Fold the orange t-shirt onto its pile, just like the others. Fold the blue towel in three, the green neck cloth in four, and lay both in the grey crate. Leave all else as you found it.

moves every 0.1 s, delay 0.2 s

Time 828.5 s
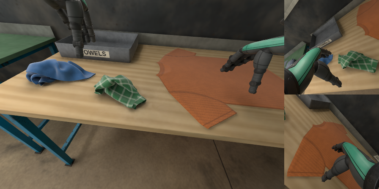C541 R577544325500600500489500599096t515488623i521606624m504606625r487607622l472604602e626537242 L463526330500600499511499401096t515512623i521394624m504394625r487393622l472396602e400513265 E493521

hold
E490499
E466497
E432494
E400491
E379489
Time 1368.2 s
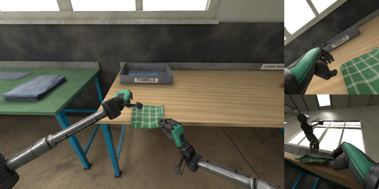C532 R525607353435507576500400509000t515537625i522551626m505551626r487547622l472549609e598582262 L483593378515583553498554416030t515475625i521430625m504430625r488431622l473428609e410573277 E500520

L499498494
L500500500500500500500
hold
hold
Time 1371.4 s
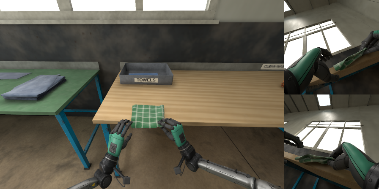C532 R525607353435507576500400509000t515537625i522551626m505551626r487547622l472549609e598582262 L485613347545513588499599486066t515494625i521412625m504412625r487412622l473412610e406592254 E500520

L507499508
L507499509
L508499510
L508500510
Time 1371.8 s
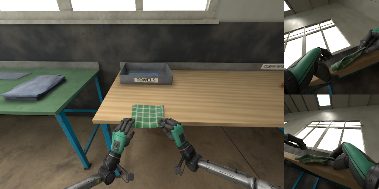C532 R525607353435507576500400509000t515537625i522551626m505551626r487547622l472549609e598582262 L489613350545513588499599486066t515494625i521412625m504412625r487412622l473412610e409593256 E500520

L507499509
L506498509
L505497509
L505497509
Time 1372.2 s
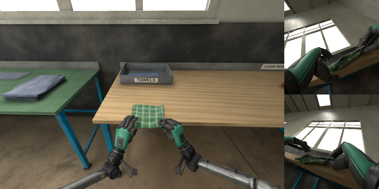C532 R525607353435507576500400509000t515537625i522551626m505551626r487547622l472549609e598582262 L492612354545513588499599486066t515494625i521412625m504412625r487412622l473412610e413594259 E500520

L504498508
L503498506
L502499503
hold
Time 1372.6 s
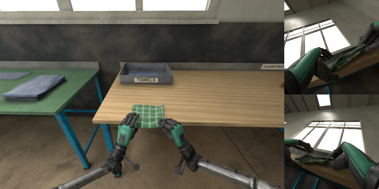C532 R525607353435507576500400509000t515537625i522551626m505551626r487547622l472549609e598582262 L494612358545513588499599486066t515494625i521412625m504412625r487412622l473412610e416594262 E500520

hold
L500499500
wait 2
L500499499t500497500i500506500m500505500r500504500l500502500
Ll500502500
L499498498t500497500i500505500m500505500r500504500l500501499
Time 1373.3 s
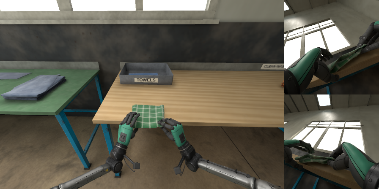C532 R525607353435507576500400509000t515537625i522551626m505551626r487547622l472549609e598582262 L494611359545513588499599486066t515494625i521412625m504412625r487412622l473412610e417593262 E500520

L499498498t500497500i500505500m500505500r500505500l499498499
L500498498t500497500i500505500m500505500r500505500l499497498
Lt500496500i500505500m500505500r500505500l499496498
L500498499i500505500m500505500r500505500l499492498
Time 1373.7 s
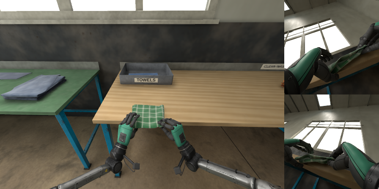C532 R525607353435507576500400509000t515537625i522551626m505551626r487547622l472549609e598582262 L494611358545513588499599486056t515491625i521419625m504419625r488418622l474418611e416593262 E500520

L500497498t500501500i500505500m500505500r500506500
L500497498i500505500m500505500r500506500
L500498498i500505500m500505500r500506500
L500498498i500505500m500505500r500506500
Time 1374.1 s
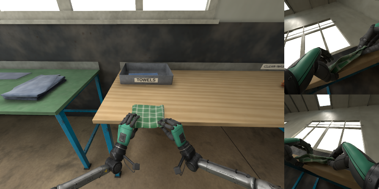C532 R525607353435507576500400509000t515537625i522551626m505551626r487547622l472549609e598582262 L494610358545513588499599486048t515489625i521426625m504426625r488425622l473412609e415593261 E500520

L500498498i500505500m500505500r500506500
Li500505500m500505500r500506500
L500499498i500505500m500505500r500506500
L500498498i500505500m500505500r500506499
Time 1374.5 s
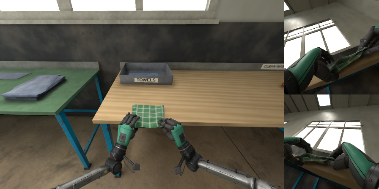C532 R525607353435507576500400509000t515537625i522551626m505551626r487547622l472549609e598582262 L494609357545513588499599486043t515490625i521433625m504432625r488432622l472410609e415593261 E500520

L500498498i500505500m500505500r500506499
L500498498i500505500m500505500r500506500
L500498498i500505500m500505500
L500499498i500505500m500505500r500505500
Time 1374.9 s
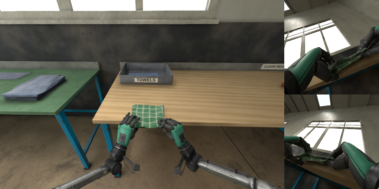C532 R525607353435507576500400509000t515537625i522551626m505551626r487547622l472549609e598582262 L494609356545513588499599486036t515490625i521440625m504439625r488441621l472410609e414593260 E500520

L500499498i500505500m500505500r500506500
L500498498i500506500m500505500r500505500
L500498498i500506500m500505500r500505500
Li500506499m500505500r500505500
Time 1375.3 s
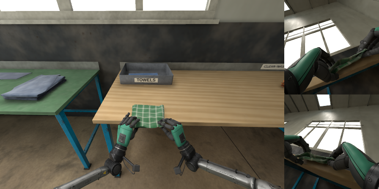C532 R525607353435507576500400509000t515537625i522551626m505551626r487547622l472549609e598582262 L494608355545513588499599486030t515490625i521445626m504445625r488447622l472410609e413593260 E500520

Lm500505500
Lt500486499i499505498m500502499
Lt502470495i498512495m500505497l500501500
Lt503459488i497518491m501509495
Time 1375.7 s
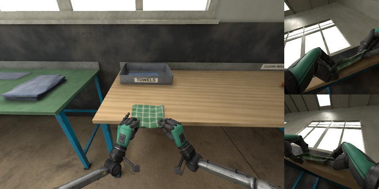C532 R525607353435507576500400509000t515537625i522551626m505551626r487547622l472549609e598582262 L494608355545513588499599486022t515490625i521453625m504452626r488453622l472410609e413593260 E500520

Lt503466487i498516491m501511495l500502501
Lt503469487m500509496l500503501
Lt503468487l500502501
Lt503467486
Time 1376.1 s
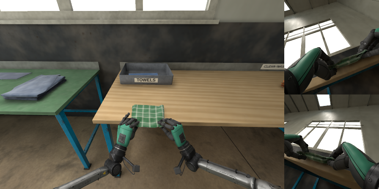C532 R525607353435507576500400509000t515537625i522551626m505551626r487547622l472549609e598582262 L494608355545513588499599486000t516472623i520457623m506456623r488453622l472411609e413593260 E500520

Ll500499500
Lt503467486l501499500
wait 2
Lt503467485
hold
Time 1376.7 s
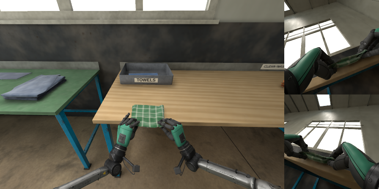C532 R525607353435507576500400509000t515537625i522551626m505551626r487547622l472549609e598582262 L494608355545513588499599486000t517470623i521455624m504455625r488454622l473412610e413593260 E500520

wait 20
Li497518490
hold
hold
hold
hold
hold
hold
hold
hold
hold
hold
R500496501499500500500 L500496500
R500492502497500500500 L500492501
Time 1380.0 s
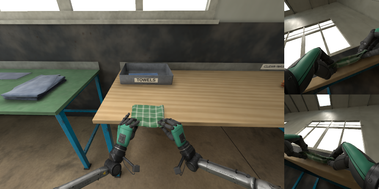C532 R525607353435507576500400509000t515537625i522551626m505551626r487547622l472549609e598582262 L494608355545513588499599486000t517469623i521454624m504455625r488454622l473412610e413593260 E500520

R501489502497500500500 L500490502499500500500
R501489502497500500500 L500489503
R500489504497500500500 L499488503499500500500
R501488504497500500500 L499488503498500500500
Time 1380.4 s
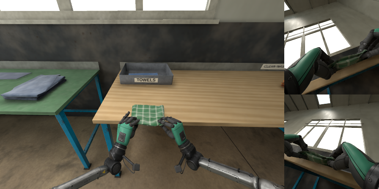C532 R525603354435509576500401512000t515537625i522551626m505551627r487547622l472549609e601579261 L494605355545514588499599485000t517469623i521454624m504455625r488454622l473412610e412592260 E500520

R500487504496500500500e507491501 L500488504498500499500
R501487505496500500500e507490501 L500486504498500500500
R501487506496499500500 L499486505497500500500
R501486506496499501500 L499486506496500500500
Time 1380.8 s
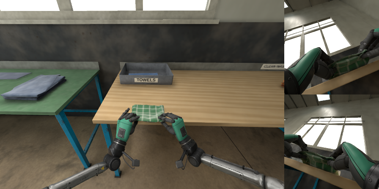C532 R525598356435514575500402518000t515537625i522551626m505551627r487547622l472549609e604576262 L494600357545516588500598482000t517469623i521454624m504455625r488454622l473412610e410591260 E500520

R501486507495499501500 L500485507495500500500
R501486508495499500500 L501485508495500500500
R501485509495499500500 L500484509495500500500
R501485510495499501500 L500485509495500500500
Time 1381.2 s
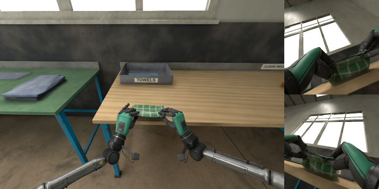C532 R526593359434518573501403525000t515537625i522551626m505551627r487547622l472549609e606573262 L494594360545522587500597476000t517469623i521454624m504455625r488454622l473412610e408590261 E500520

R501484510495498501500 L499484509495500500500
R501485510494498500500t505541479m501486493 L499484510495500500500
R501484510494499500500 L499483510495500500500e498493506
R501484510495500500500i496476488 L499483510494500500500
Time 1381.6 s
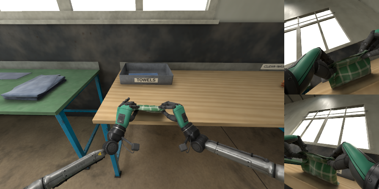C532 R526587362432522570501405531000t515537625i522551626m505551627r487547622l472549609e607570262 L494589364545528585499595469000t517469623i521454624m504455625r488454622l473412610e408589261 E500520

R500483510495501500500t505541478 L499483509494500500500
R499484510495501500500 L498483510495500500500
R498483511495500500500 L498483510495500501500
R498483511495500500500e501491506 L498483510495500501500
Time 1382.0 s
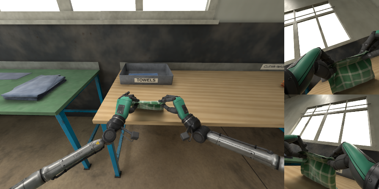C532 R526580367431528567501408540000t515537625i522551626m501549627r487547622l472549609e608567264 L494581369545536582499592460000t517469623i521454624m504455625r488454622l473412610e407585265 E500520

R498483510494500500500e500491506 L497483510494500500500
R498483510494500500500e500493504 L497483510494500500500
R498482510495500500500e498494505 L497481510495500500500
R498484510495501500500e498495505 L497483510495500500500
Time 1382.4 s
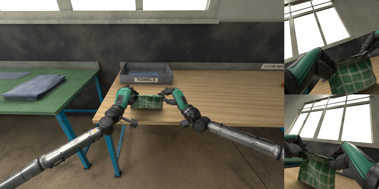C532 R525574371431533564501412547000t515537625i522551626m501549627r487547622l472549609e608564266 L493575372545542579499589454000t517469623i521454624m504455625r488454622l473412610e406581268 E500520

R498482511495501500500 L497482510495500500500
R498483510495500500500 L497483510495500500500
R498482510496500500500 L497483509496500500500
R497483509497501500500 L496482509496500500500
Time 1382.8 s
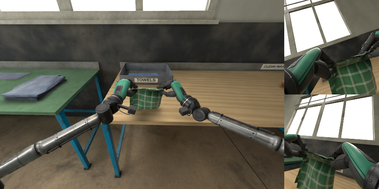C532 R524567376431538562502416554000t515537625i522551626m501549627r487547622l472549609e607561268 L492568377545548576499585447000t517469623i521454624m504455625r488454622l473412610e405573274 E500520

R497483509497501500500 L496483509496500501500
R498483509496500500500 L496483509496500501500
R498483509497500500500 L496483508496500500500
R498484508497501500500 L496483507497500500500e497479507
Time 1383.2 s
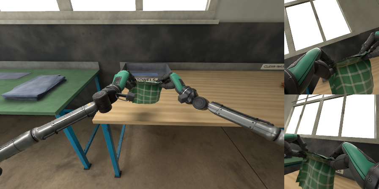C532 R522560380431541560502419558000t515537625i522551626m501549627r487547622l472549609e606558271 L490561381545552572498581442000t517469623i521454624m504455625r488454622l473412610e404566278 E500520

R498484507496501500500 L496483506497500500500
R498484506497500499500 L496483506497500500500
R498484505498501499500 L497483504497500500500
R498484504498502499500 L497484503498500500500
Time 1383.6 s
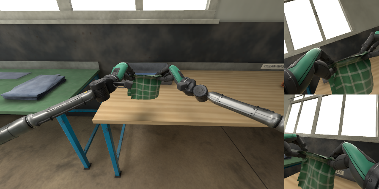C532 R521552384431544557502423563000t515537625i522551626m501549627r487547622l472549609e604548275 L489553385545557569498578437000t517469623i521454624m504455625r488454622l473412610e403555281 E500520

R498484503498502498500 L497485503498500500500
R498485503499503497500 L497485503
R498485503499503497500 L497485502
R499486502499503497500 L497486502499500500500
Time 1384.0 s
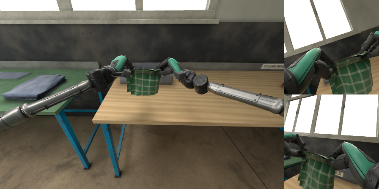C532 R520546385432547557502424565000t515537625i522551626m501549627r487547622l472549609e604540277 L488547387545559568498576435000t517469623i521454624m504455625r488454622l473412610e403551282 E500520

R499487501 L497486502
R499487501500502498500e495476500 L498487501
R499488502499502498500e493475501 L498488501499500500500
R499487501499502498500 L497489501
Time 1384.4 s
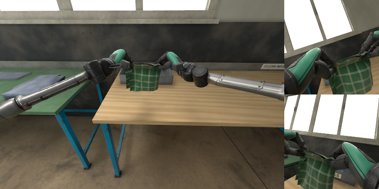C532 R519540386436550559502425566000t515537625i522551626m502549627r487547622l472549609e602530278 L487541388545560567498575434000t517469623i521454624m504455625r488454622l473412610e403547283 E500520

R499490500499502498500 L498490500
R499490500500502498500 L498490500
R500494500e496488499
hold
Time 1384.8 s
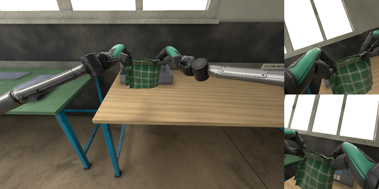C532 R518536387439552560502426567000t515537625i522551626m502549627r487547622l472549609e600521277 L486537388545560566498574433000t517469623i521454624m504455625r488454622l473412610e403543283 E500520

L499500500
hold
hold
hold
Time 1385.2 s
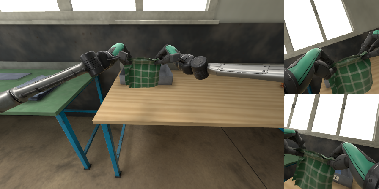C532 R518535387440553560502426567000t515537625i522551626m502549627r487547622l472549609e599518278 L486536389545560566498575433000t517469623i521454624m504455625r488454622l473412610e403543283 E500520

hold
hold
hold
hold
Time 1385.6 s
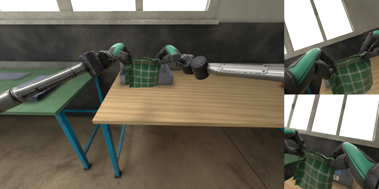C532 R518535387440553560502426567000t515537625i522551626m502549627r487547622l472549609e599518278 L486536389545560566498574433000t517469623i521454624m504455625r488454622l473412610e403543283 E500520

hold
hold
hold
hold
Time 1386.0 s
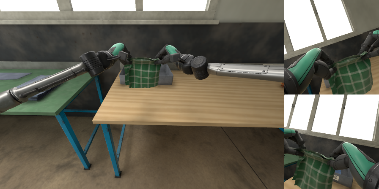C532 R518535387440553560502426567000t515537625i522551626m502549627r487547622l472549609e599518277 L486536389545560566498574433000t517469623i521454624m504455625r488454622l473412610e403543283 E500520

hold
hold
hold
hold
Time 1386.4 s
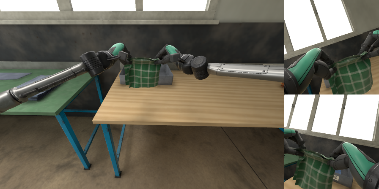C532 R518535387440553560502426567000t515537625i522551626m502549627r487547622l472549609e599518277 L486536389545560566498574433000t517469623i521454624m504455625r488454622l473412610e403543283 E500520

hold
B501500500
B503500500
B506500500
B510500500
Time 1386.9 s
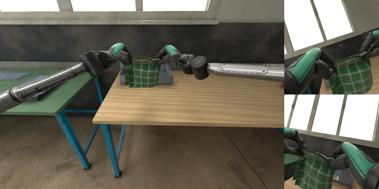C532 R518535387440553560502426567000t515537625i522551626m502549627r487547622l472549609e599518278 L486536389545560566498575433000t517469623i521454624m504455625r488454622l473412610e403543283 E500520

B513500499
B516500499
B519500500
B521500500
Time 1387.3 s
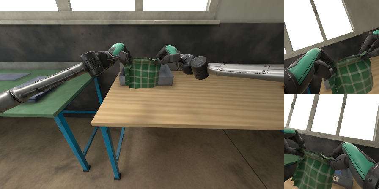C532 R518535387440553560502426567000t515537625i522551626m502549627r487547622l472549609e599518278 L486536389545560566498575433000t517469623i521454624m504455625r488454622l473412610e403543284 E500520

B523500499
L499500500 B526501499
B529501499
B531500499
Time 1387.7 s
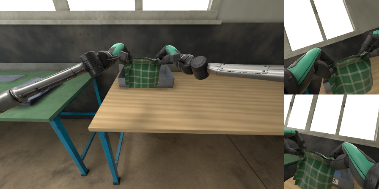C532 R518535387440553560502426567000t515537625i522551626m502549627r487547622l472549609e599518276 L486536389545560566498575433000t517469623i521454624m504455625r488454622l473412610e403543282 E500520

B532500499
B534500499
B535500499
B536500499
